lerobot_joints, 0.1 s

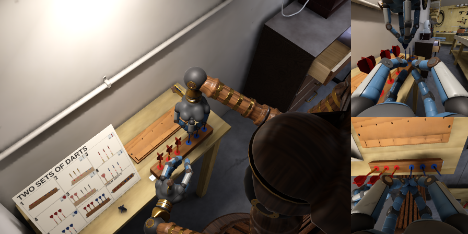R joints -11 6 -12 101 8 -110 164, 517 -33 170, -9 7 -99, -75 -66 2, 5, tips 0 -16 177, 15 -2 176, 1 9 178, -11 -2 178. L joints 12 -14 6 73 94 -84 14, 447 81 110, 41 -91 -2, -64 -30 71, 24, tips 0 22 179, 21 0 179, 0 -22 179, -21 0 179. Torso joints 711. Base. Camera 46 575 1431, 37 -40 -84, -70 -71 3
{"right_j1.pos": -11.0, "right_j2.pos": 6.4, "right_j3.pos": -12.1, "right_j4.pos": 101.0, "right_j5.pos": 7.8, "right_j6.pos": -110.3, "right_j7.pos": 164.0, "right_grip.pos": 2, "right_thumb_x.pos": 0.0, "right_thumb_y.pos": -15.8, "right_thumb_z.pos": 176.5, "right_index_x.pos": 14.8, "right_index_y.pos": -2.1, "right_index_z.pos": 175.9, "right_middle_x.pos": 1.1, "right_middle_y.pos": 8.6, "right_middle_z.pos": 177.8, "right_ring_x.pos": -10.8, "right_ring_y.pos": -2.0, "right_ring_z.pos": 178.2, "left_j1.pos": 12.3, "left_j2.pos": -13.8, "left_j3.pos": 5.6, "left_j4.pos": 72.7, "left_j5.pos": 93.6, "left_j6.pos": -84.5, "left_j7.pos": 13.7, "left_grip.pos": 12, "left_thumb_x.pos": 0.0, "left_thumb_y.pos": 21.6, "left_thumb_z.pos": 178.6, "left_index_x.pos": 21.5, "left_index_y.pos": 0.1, "left_index_z.pos": 179.1, "left_middle_x.pos": -0.1, "left_middle_y.pos": -21.7, "left_middle_z.pos": 178.9, "left_ring_x.pos": -21.3, "left_ring_y.pos": 0.3, "left_ring_z.pos": 178.5, "t1.pos": 711.4, "forward.pos": 0.0, "left.pos": 0.0, "turn_left.pos": 0.0}

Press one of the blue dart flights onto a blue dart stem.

{"right_j1.pos": -11.0, "right_j2.pos": 6.4, "right_j3.pos": -12.1, "right_j4.pos": 100.9, "right_j5.pos": 7.8, "right_j6.pos": -110.2, "right_j7.pos": 163.9, "right_grip.pos": 0, "right_thumb_x.pos": 0.0, "right_thumb_y.pos": -12.7, "right_thumb_z.pos": 174.7, "right_index_x.pos": 10.6, "right_index_y.pos": 0.0, "right_index_z.pos": 172.9, "right_middle_x.pos": -0.8, "right_middle_y.pos": -0.5, "right_middle_z.pos": 172.7, "right_ring_x.pos": -1.8, "right_ring_y.pos": 0.0, "right_ring_z.pos": 173.2, "left_j1.pos": 12.3, "left_j2.pos": -13.8, "left_j3.pos": 5.6, "left_j4.pos": 72.7, "left_j5.pos": 93.6, "left_j6.pos": -84.5, "left_j7.pos": 13.7, "left_grip.pos": 12, "left_thumb_x.pos": 0.0, "left_thumb_y.pos": 21.1, "left_thumb_z.pos": 178.7, "left_index_x.pos": 20.7, "left_index_y.pos": 0.1, "left_index_z.pos": 178.3, "left_middle_x.pos": 0.3, "left_middle_y.pos": -20.9, "left_middle_z.pos": 178.9, "left_ring_x.pos": -21.7, "left_ring_y.pos": 0.4, "left_ring_z.pos": 178.7, "t1.pos": 711.4, "forward.pos": 0.0, "left.pos": 0.0, "turn_left.pos": 0.0}
